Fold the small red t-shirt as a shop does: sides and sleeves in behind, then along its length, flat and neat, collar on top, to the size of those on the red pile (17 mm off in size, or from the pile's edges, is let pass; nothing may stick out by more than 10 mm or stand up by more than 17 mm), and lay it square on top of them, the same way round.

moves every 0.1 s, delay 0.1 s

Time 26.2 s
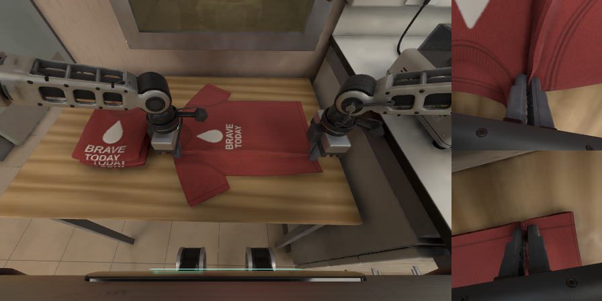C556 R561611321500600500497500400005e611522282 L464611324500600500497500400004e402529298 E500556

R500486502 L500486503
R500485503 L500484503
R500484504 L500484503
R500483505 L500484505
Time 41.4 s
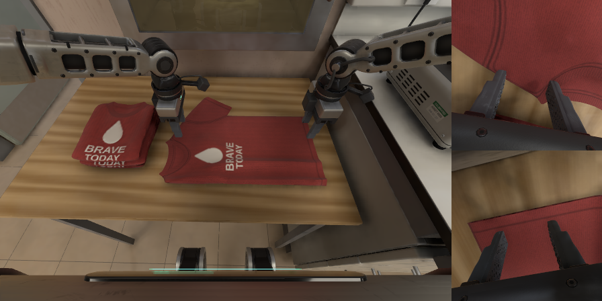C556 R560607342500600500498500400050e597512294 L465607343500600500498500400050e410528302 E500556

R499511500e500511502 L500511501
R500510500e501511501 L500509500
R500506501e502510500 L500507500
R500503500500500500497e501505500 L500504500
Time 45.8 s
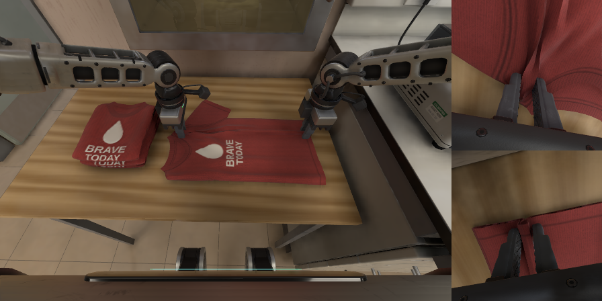C556 R560612342500600500499500400016e599521294 L465612344500600500498500400016e411531303 E500556

hold
R500503500500500500495 L500503500500500500495
hold
hold
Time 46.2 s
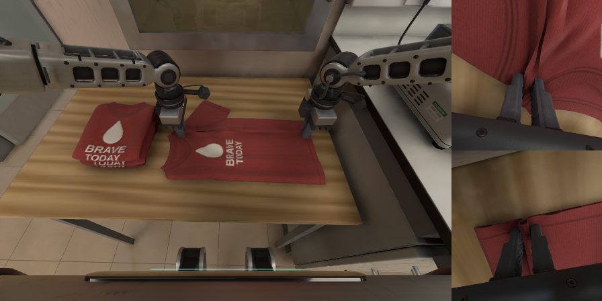C556 R560612342500600500499500400012e599521294 L465612344500600500498500400011e411531303 E500556

hold
R501503499500500500497 L499502500500500500497
hold
hold
hold
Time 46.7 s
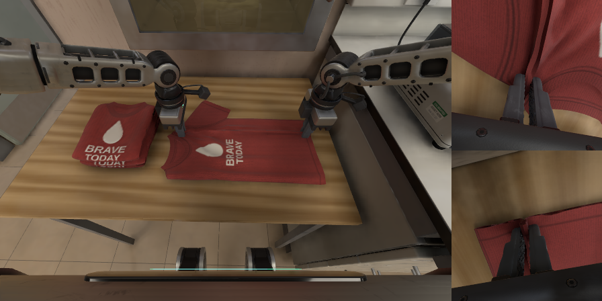C556 R560612342500600501499501400008e599521293 L465612344500600501498501400007e411531303 E500556

R500503500499500500497 L500502501499500500497
hold
R501503500500500500503 L500502500500500500503
hold
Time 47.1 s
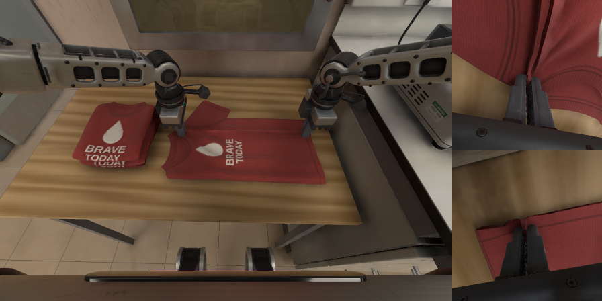C556 R560612342500600500499500400005e599521293 L465612344500600500498500400006e411531303 E500556

L499502500500500500497
hold
R500500500 L500500500
L500500500500500500505
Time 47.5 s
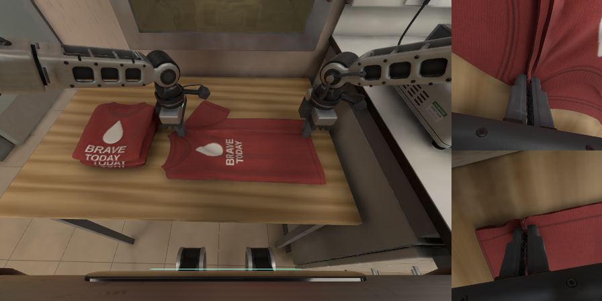C556 R560612342500600501499501400005e599521293 L465612344501600500498500400004e411531303 E500556

hold
R500501500 L500501500500500500497
hold
hold
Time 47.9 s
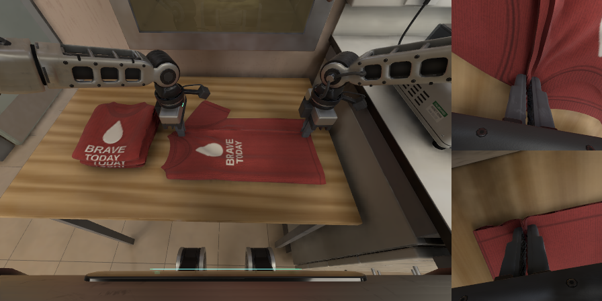C556 R560612342500600500499500400005e599521293 L465612344501600500498500400004e411531303 E500556

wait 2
L500501501500500500490
hold
R500501500500500500495
L500501500
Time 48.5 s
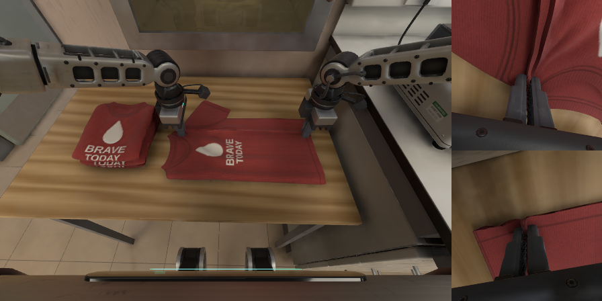C556 R560612342500600500499500400003e599521293 L465612344501600500498500400004e411531303 E500556

L500500500
R501498499 L500498499
R501494497 L500494497500499501500
R501491495 L500491496
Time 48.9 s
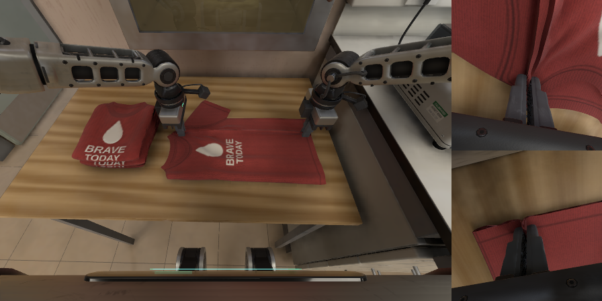C556 R560611341500600501499501400003e600520292 L465611343500600500498500400004e411530302 E500556

R500490495499500499500 L500490495
R500490494 L499489494
R500489494 L500488493
R500488492 L500488492
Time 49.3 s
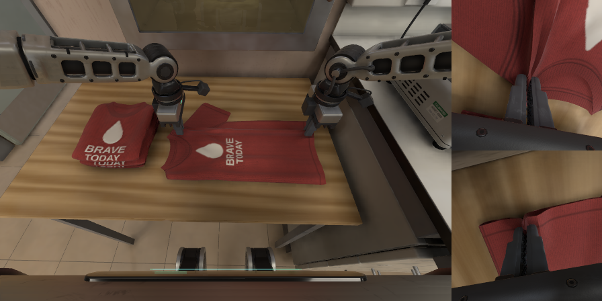C556 R560607339500600500499500400003e602517291 L465606340500600500498500400004e409528302 E500556

R500487492 L500488492
R500487491 L500487491499500500500
R500486491499500500500 L500486490
R500486490 L500486489499500500500
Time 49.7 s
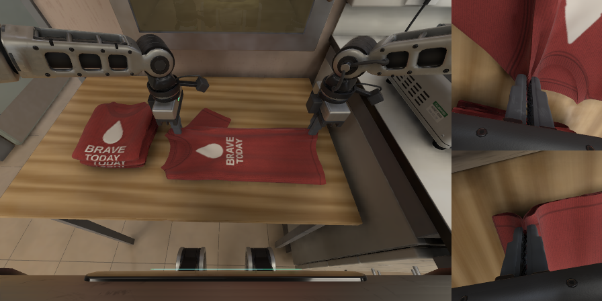C556 R560601335500600499499499400003e605514288 L465601336500600499498499400004e406525300 E500556

R500486489499500500500 L500486489
R500487487498500500500 L500486489498500500500
R500486488 L500487488e496489497
R500486487498500500500 L500487487e496491497
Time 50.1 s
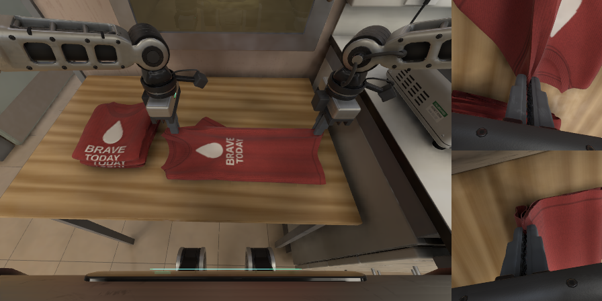C556 R560594330500600498498498400003e608511284 L465594331500600498499498400004e404521299 E500556

R500486487 L500486486498500500500e494494496
R500486487498500500500 L500486487e495492496
R500487486 L500486487498501500500
R500487485498500500500 L500486486
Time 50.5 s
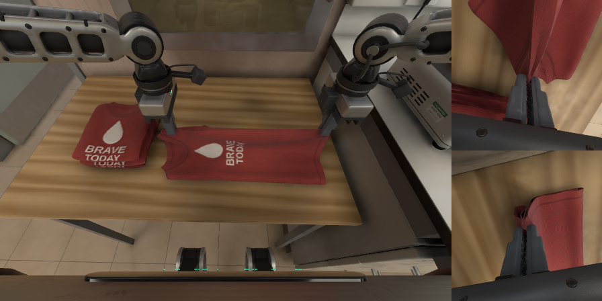C556 R560588324500600496499496400003e610509280 L465588326500600495498495400004e401517297 E500556

R500486486498500500500e506493491 L500486485498500500500
R500487486498500500500e505491491 L500487485
R500488485498500500500 L500488486498500500500
R500488485498500500500 L500489485
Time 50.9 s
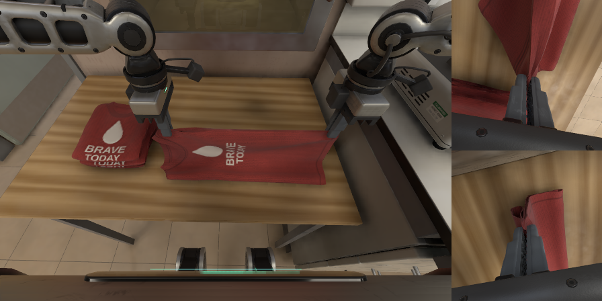C556 R560583317500600493499493400003e613506276 L464582319500600493498493400004e399515295 E500556

R500489485498500500500 L500489485498500500500
R500490485498500500500 L500490485
R500491485498500500500 L500491485498500500500
R500492485 L500491485498500500500
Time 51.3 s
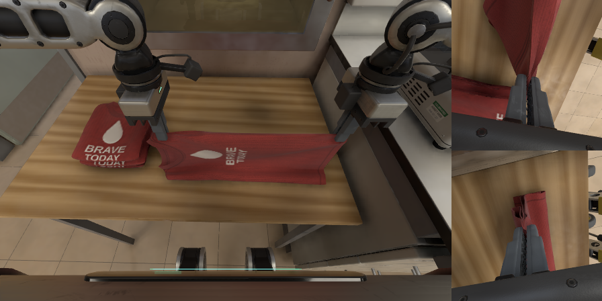C556 R560578311500600491499491400003e615506272 L464578313500600491498491400004e397513293 E500556

R500492485498500500500 L500492485498500500500
R500493485 L500493486
R500494486498500500500 L500494486498500500500
R500494487 L500494486
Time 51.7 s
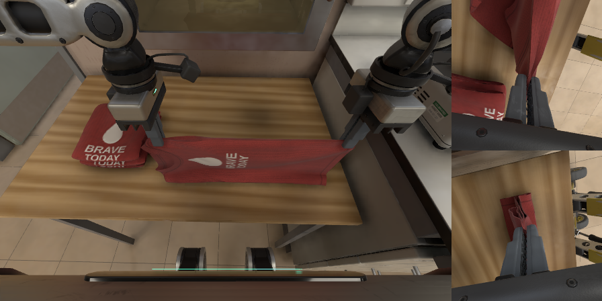C556 R560575304500599489498489401003e617506269 L464575306500599488498488401004e396512292 E500556

R500495487498500500500 L500495487499500500500
R500496488 L500496488499500500500
R500496489 L500496489498500500500
R500496490499500500500 L500496490
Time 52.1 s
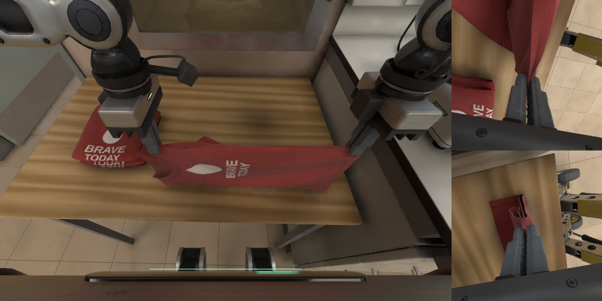C556 R560573299500599487498487401003e619506266 L464573301500599487498487401004e395511291 E500556

R500497491 L500497491499500500500
R500499494499500500500 L500499494
hold
hold
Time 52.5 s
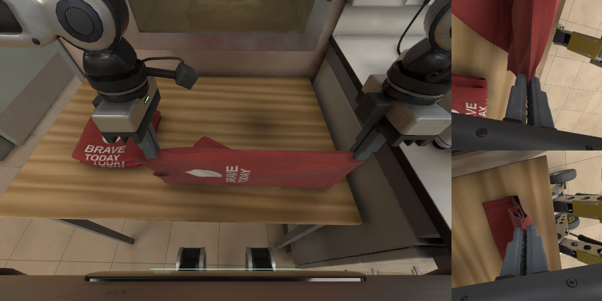C556 R560572297500599486498486401003e619507264 L464572298500599486498486401004e394511291 E500556

hold
hold
hold
hold
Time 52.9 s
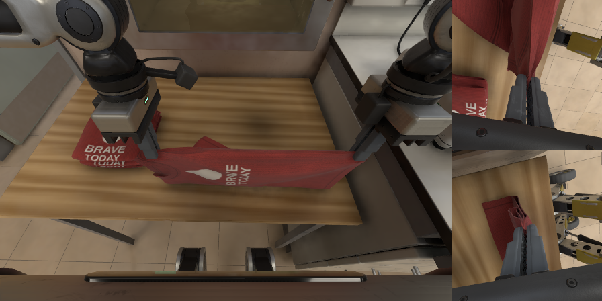C556 R560572297500599486498486401003e619507265 L464572298500599486498486401004e394511291 E500556

hold
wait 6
Le501496500
Re499494501
Re499491502 Le500494501
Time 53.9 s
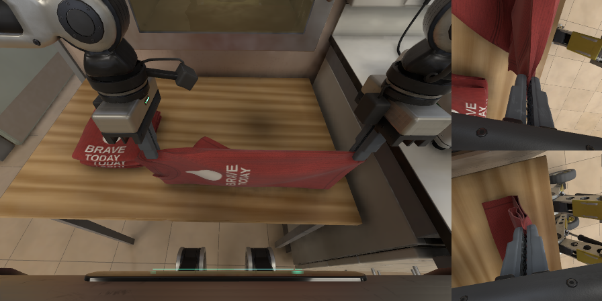C556 R560573297500599486498486401003e619506265 L464573298500599486498486401004e394511291 E500556

R500501500e499490503 Le500494502
Re499489504 L500501500e501492502
Re499488504 Le501491502
Re499487504 Le501491503
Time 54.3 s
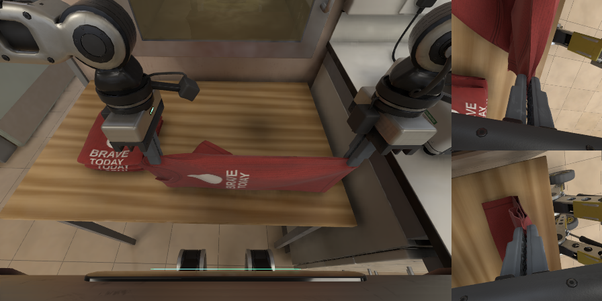C556 R560579297500599486499486401003e619508266 L464579298500599486498486401004e395513291 E500556

R500500500e499487505 Le501491503
R500499500e499488504 L500500500e501491502
Re499491503 Le501493501
Re499494502 L500499500e501495501
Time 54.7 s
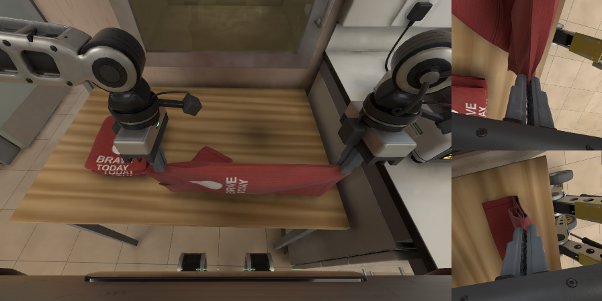C556 R560586296500599486498486401003e619510268 L464586298500599486498486401004e395517292 E500556

R500499500
hold
hold
hold
hold
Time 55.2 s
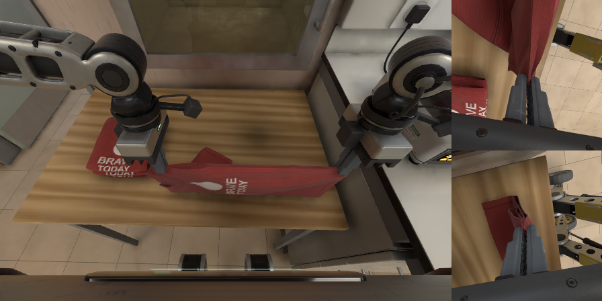C556 R560587296500599486498486401003e618510268 L464587298500599486498486401004e395517292 E500556

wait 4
R500501502 L499501501
R500503503499500500500e499504504 L499503503499500500500
R500504504e498506505 L499505504
R500505504498500500500e500506504 L500505504499500500500
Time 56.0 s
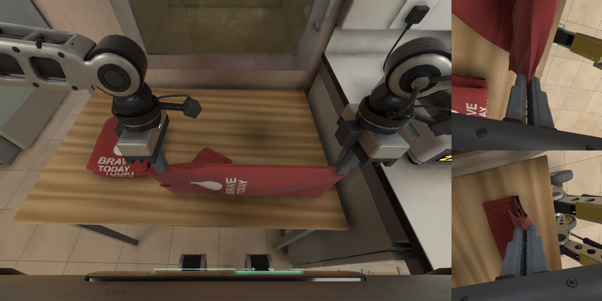C556 R560588298500599485498485401003e618511269 L464588299500599485498485401004e395518293 E500556

R500505505 L500505505499500500500
R500506505499500500500 L500506506498500500500
R500507506499500500500 L499507506
R500507506498500500500 L499506506499500500500
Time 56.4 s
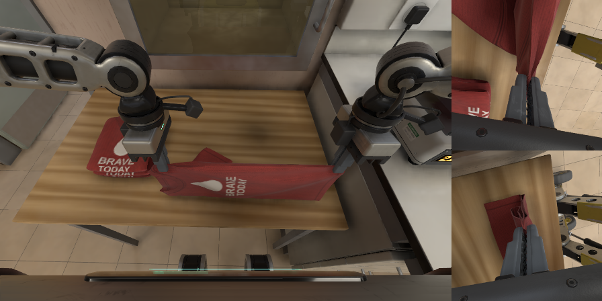C556 R560591300500599483498483401003e617513272 L464591302500599483498483402004e396519294 E500556

R500507506 L500507506499500500500
R500507507498500500500 L500507506498500500500
R500507507 L500508507498500500500
R500508508499500500500 L500508507
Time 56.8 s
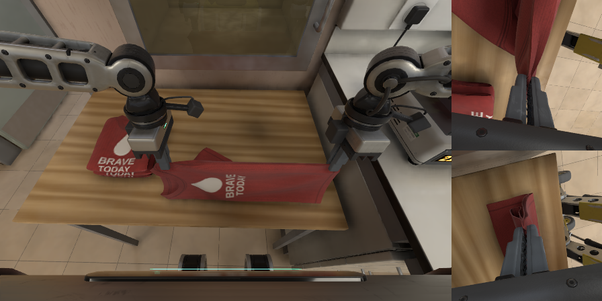C556 R560594303500598481498481402003e615514275 L464594304500598481498481402004e397521295 E500556

R500508508499500500500 L500508508499500500500
R500508508498500500500 L500508508498500500500
R500508508498500500500 L500509508498500500500
R500509508498500500500 L500509508498500500500
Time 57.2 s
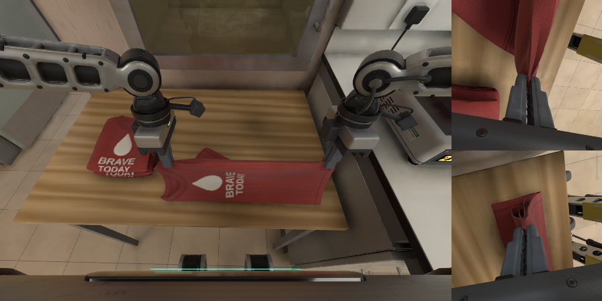C556 R560598306500598478498478402003e613515279 L464598308500598478498478402004e399524296 E500556

R500509508498500500500 L500508509
R500509509 L500509509498500500500
R500509509499500500500 L500509509
R500509509498500500500 L500509509498500500500
